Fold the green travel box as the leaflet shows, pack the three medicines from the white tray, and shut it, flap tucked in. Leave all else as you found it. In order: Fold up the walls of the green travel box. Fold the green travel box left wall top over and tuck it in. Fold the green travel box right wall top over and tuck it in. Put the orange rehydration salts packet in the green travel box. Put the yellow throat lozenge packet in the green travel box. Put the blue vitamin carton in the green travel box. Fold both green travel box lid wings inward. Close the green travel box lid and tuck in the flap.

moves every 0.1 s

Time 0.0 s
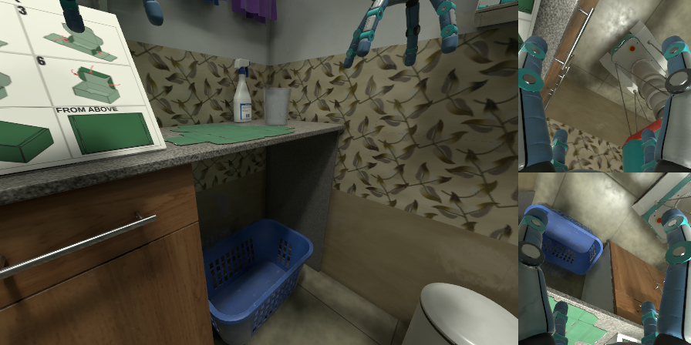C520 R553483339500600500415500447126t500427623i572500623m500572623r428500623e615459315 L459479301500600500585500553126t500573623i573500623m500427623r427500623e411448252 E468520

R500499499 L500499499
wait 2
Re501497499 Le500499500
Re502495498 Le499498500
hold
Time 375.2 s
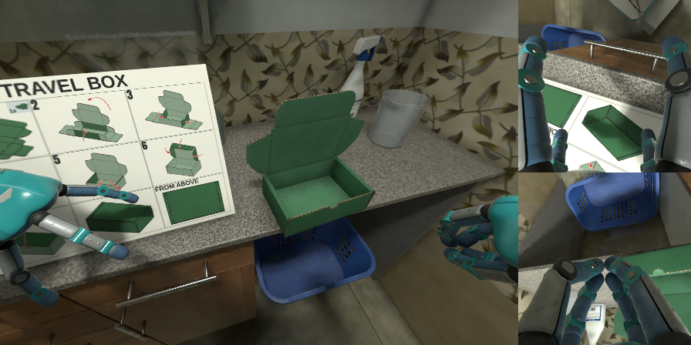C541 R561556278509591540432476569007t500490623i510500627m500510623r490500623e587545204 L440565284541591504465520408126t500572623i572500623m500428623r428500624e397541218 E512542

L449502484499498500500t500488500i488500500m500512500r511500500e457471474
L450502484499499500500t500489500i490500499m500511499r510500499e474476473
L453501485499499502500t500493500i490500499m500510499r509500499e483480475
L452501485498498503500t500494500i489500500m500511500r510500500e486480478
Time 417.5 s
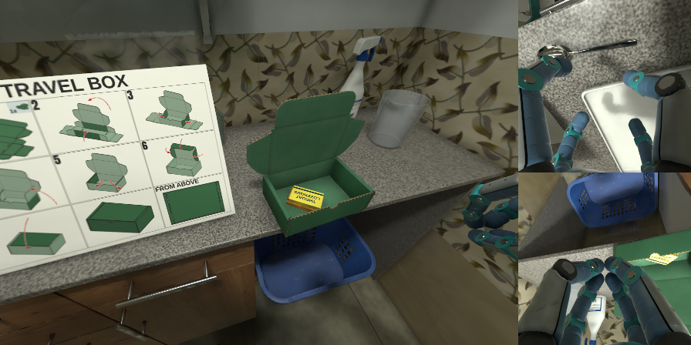C541 R561545278509591540432476569007t500490623i510500627m500510623r490500623e611531223 L350570285511599499425508434052t500533624i548500623m500467623r452500623e363511218 E512542

L454498521501507506500
L454498521501507506500
L458498519501506506500
L474498511
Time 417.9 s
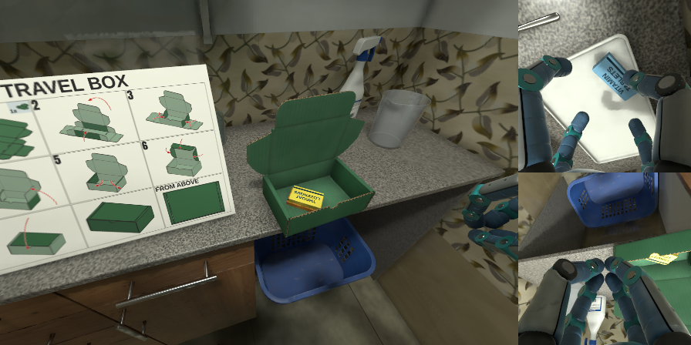C541 R561545278509591540432476569007t500490623i510500627m500510623r490500623e611531223 L328570296502600500418501443052t500533624i548500623m500467623r452500623e359507232 E512542

L491498503
hold
L500499499500500501500
hold
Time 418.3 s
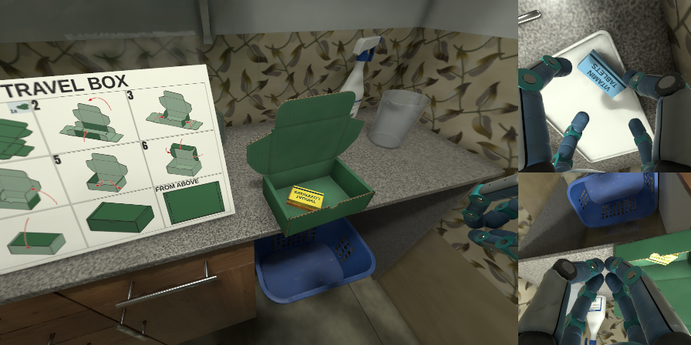C541 R561545278509591540432476569007t500490623i510500627m500510623r490500623e611531223 L325569297501600500417500444052t500533624i548500623m500467623r452500623e359506234 E512542

L501501500
L502511501
L502521503500501500500
L502524504
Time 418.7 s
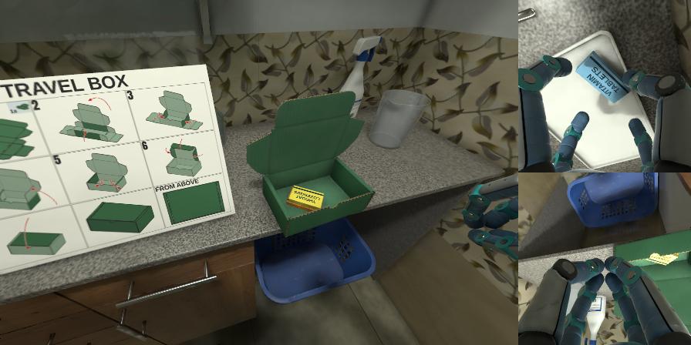C541 R561545278509591540432476569007t500490623i510500627m500510623r490500623e611531223 L326574297500600500417500444052t500533624i548500623m500467623r452500623e360508235 E512542

L501521503500501500500
L501516501
L501512500
L501509501
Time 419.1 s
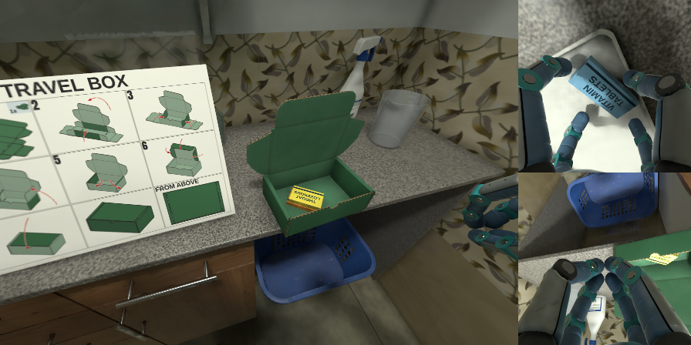C541 R561545278509591540432476569007t500490623i510500627m500510623r490500623e611531223 L327583298500600499416500445052t500533624i548500623m500467623r452500623e362512238 E512542

L502506502
L504503503
L506502504
L505503504t500499499
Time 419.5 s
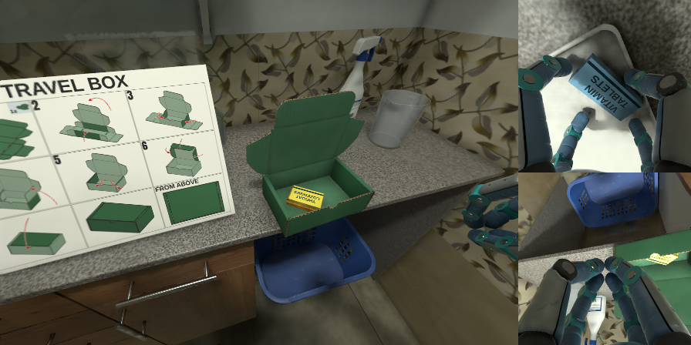C541 R561545278509591540432476569007t500490623i510500627m500510623r490500623e611531224 L328584300499600499416499445054t500534624i548500623m500467623r452500623e363512240 E512542

L504504503501500499500t500498499
L501503501
L500503499t500500501
Lt500500501i499500501
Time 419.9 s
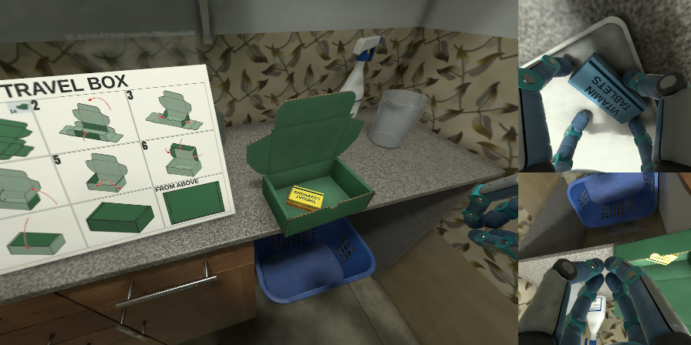C541 R561545278509591540432476569007t500490623i510500627m500510623r490500623e611531223 L329586300500600500416500445052t500533623i548500623m500467623r452500623e364513240 E512542

Lt500501500
hold
Lt500502500
Lt500496500i495500500m500503500r504500499
Lm500504500
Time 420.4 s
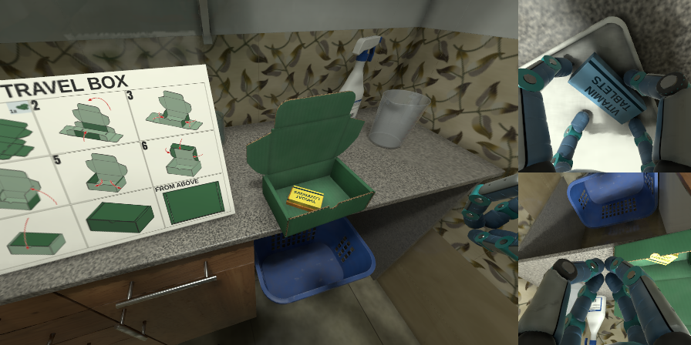C541 R561545278509591540432476569007t500490623i510500627m500510623r490500623e611531223 L329586300501600500416500445053t500533623i548500623m500467623r452500623e363513240 E512542

Lr505500500
L500501499t500495500i495500500m500504500r505500500
Lt500495500i495500501m500504501r505500501
Lt500494499i495500500m500504500r505500500
